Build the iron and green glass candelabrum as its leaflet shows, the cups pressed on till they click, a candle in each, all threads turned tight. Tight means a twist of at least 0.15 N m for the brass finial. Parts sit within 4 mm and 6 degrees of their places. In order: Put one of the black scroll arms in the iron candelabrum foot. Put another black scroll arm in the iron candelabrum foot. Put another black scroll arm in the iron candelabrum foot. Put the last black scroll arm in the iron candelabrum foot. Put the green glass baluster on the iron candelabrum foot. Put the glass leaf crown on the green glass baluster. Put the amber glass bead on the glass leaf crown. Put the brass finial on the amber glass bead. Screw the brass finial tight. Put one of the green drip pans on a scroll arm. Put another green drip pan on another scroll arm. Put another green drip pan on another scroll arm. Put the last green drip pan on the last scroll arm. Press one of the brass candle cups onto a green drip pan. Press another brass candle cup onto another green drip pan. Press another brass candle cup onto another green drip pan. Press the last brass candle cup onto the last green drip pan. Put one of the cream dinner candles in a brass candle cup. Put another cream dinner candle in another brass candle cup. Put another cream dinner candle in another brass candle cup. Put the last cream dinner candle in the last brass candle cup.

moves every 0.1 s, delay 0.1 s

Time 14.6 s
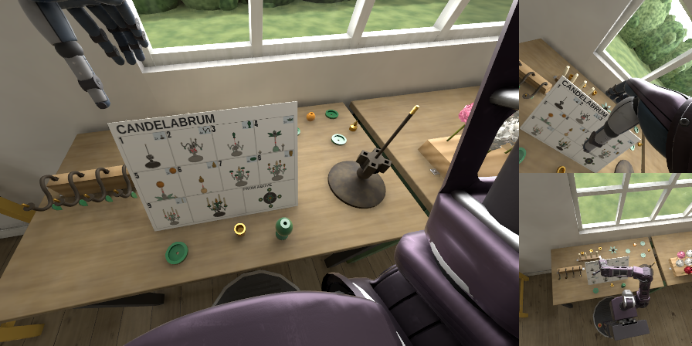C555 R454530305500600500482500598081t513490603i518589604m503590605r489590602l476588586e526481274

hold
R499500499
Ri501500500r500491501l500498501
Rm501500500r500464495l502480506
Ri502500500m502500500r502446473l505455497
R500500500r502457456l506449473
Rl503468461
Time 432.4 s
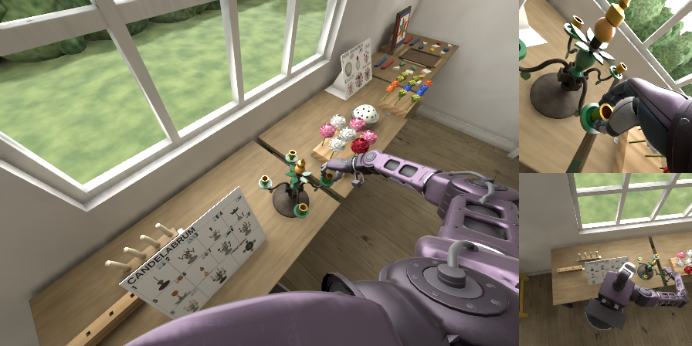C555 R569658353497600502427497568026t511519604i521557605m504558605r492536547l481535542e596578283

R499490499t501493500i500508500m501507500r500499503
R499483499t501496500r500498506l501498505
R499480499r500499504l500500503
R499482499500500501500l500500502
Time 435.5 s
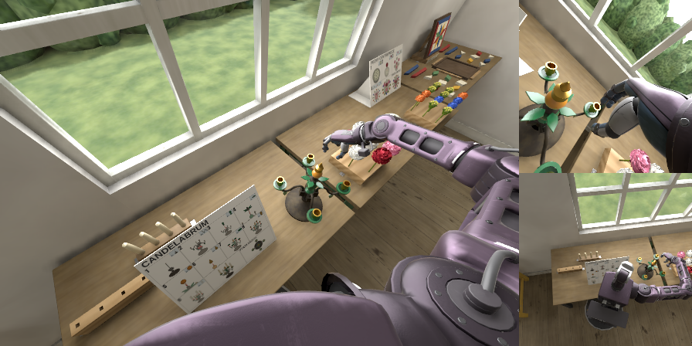C555 R565629360497600502430496572038t512514604i520565605m505565605r492534556l482533550e600564284

B500500568
B501500572
B501501576
B500501581
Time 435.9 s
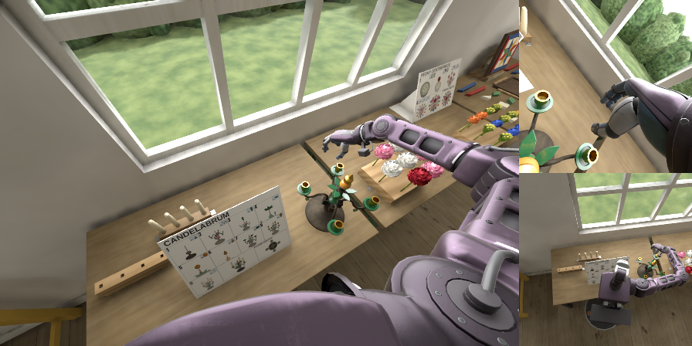C555 R565629360497600502430496572038t512514604i520565605m505565605r492534556l482533550e600564284

R498499499 B500501583
B500500586
B500500586
B500500586
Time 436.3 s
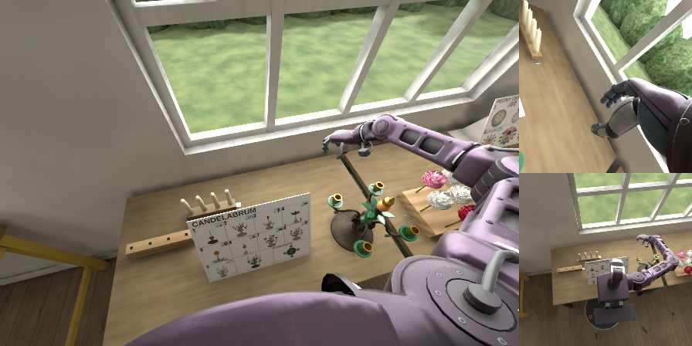C555 R565629360497600502430496572038t512514604i520565605m505565605r492534556l482533550e600564283

B500501585
B500501583
B500501580
B501500577
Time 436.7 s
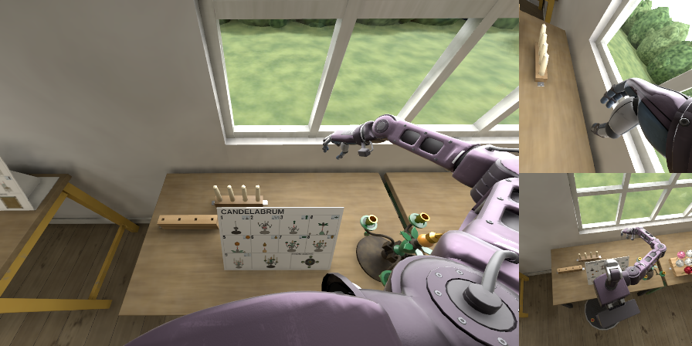C555 R565629360497600502430497572038t512514604i520565605m505565605r492534556l482533550e600564283

B501500572
B500500568
B500501561
B500501555
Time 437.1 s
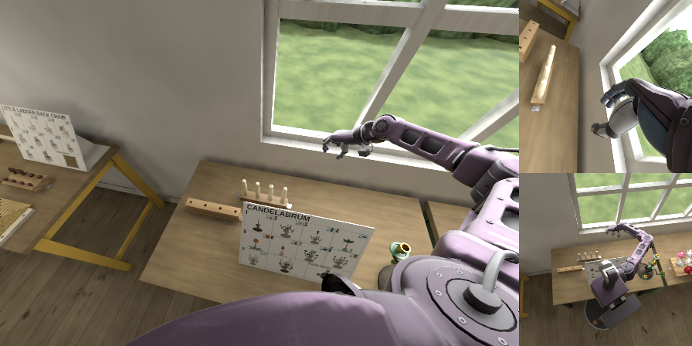C555 R565629360497600502430497572038t512514604i520565605m505565605r492534556l482533550e600564283

B500500548
B500500540
B500500533
B500500524
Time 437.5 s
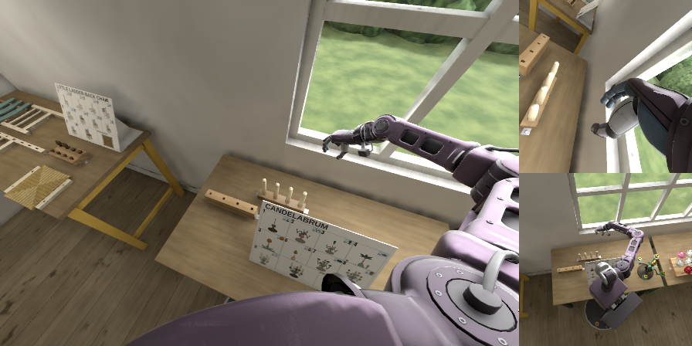C555 R565629360497600502430497572038t512514604i520565605m505565605r492534556l482533550e601564283

B500500515
B500500506
hold
hold
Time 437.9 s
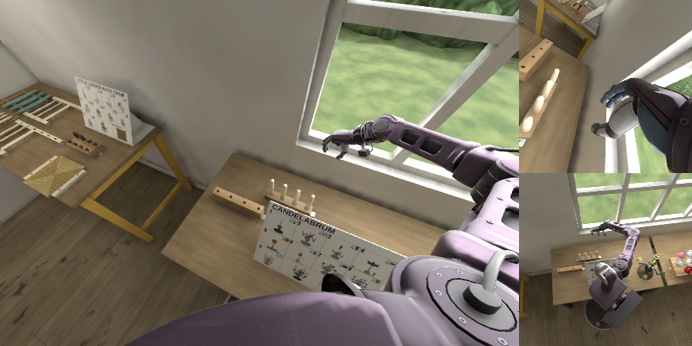C555 R565629360497600502430497572038t512514604i520565605m505565605r492534556l482533550e600564283

R490502497500502500500
R480507494500504500500
R466517491500508499500
R457527488499511498500
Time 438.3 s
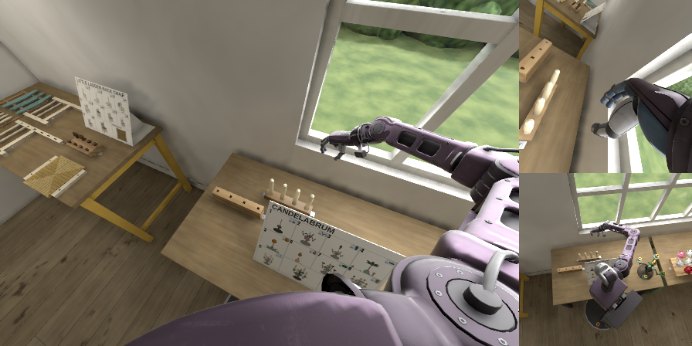C555 R563629359497600502432497573038t512514604i520565605m505565605r492534556l482533550e600564284

R450535487499515498500
R448538486499517499500
R449539487500518500500
R452539488500517500500
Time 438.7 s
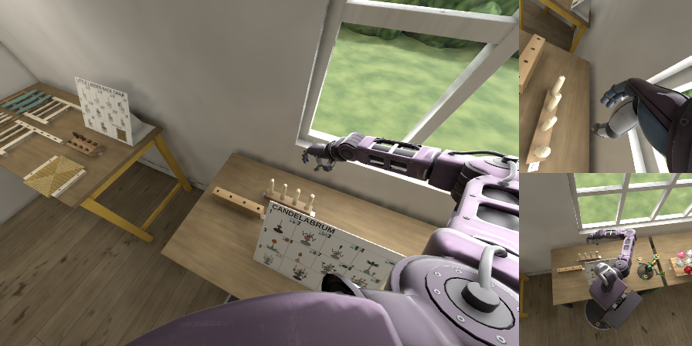C555 R545642355499600500446500584038t512514604i520565605m505565605r492534556l482533550e596569288

R460535490501514499500
R468530492501511499500
R478523494500507499500
R486518496500504500500
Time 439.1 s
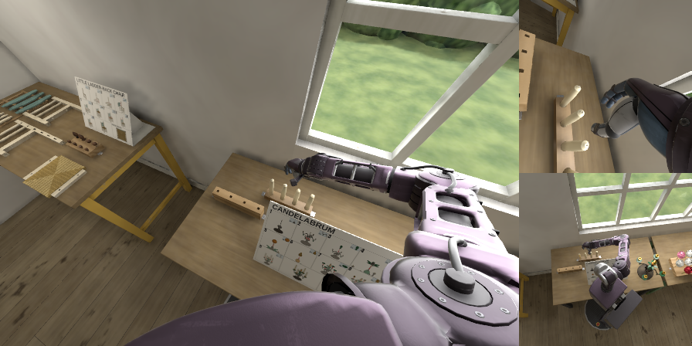C555 R529656351500600500463500593038t512514604i520565605m505565605r492534556l482533550e586584291

R493510498
hold
hold
hold
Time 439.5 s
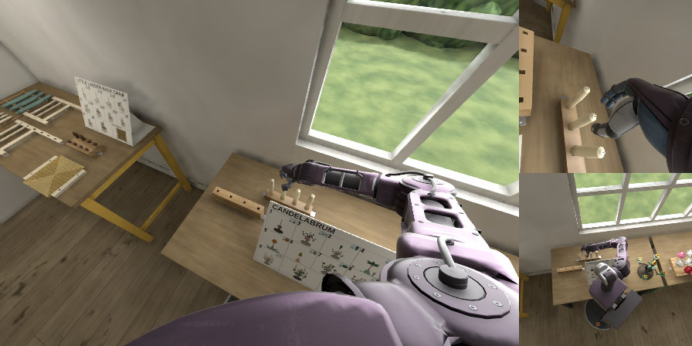C555 R526661350500600500466500594038t512514604i520565605m505565605r492534556l482533550e583588292

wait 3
R499508499
R499517500
R498527501
R499531502
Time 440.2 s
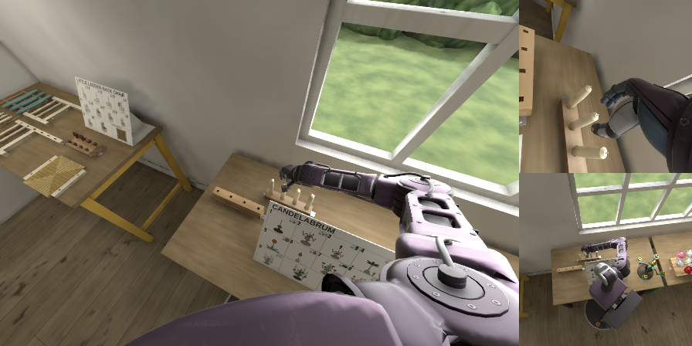C555 R526664350500600500466500594038t512514604i520565605m505565605r492534556l482533550e582590292

R499533501
R499530500
R499523499
R499516499
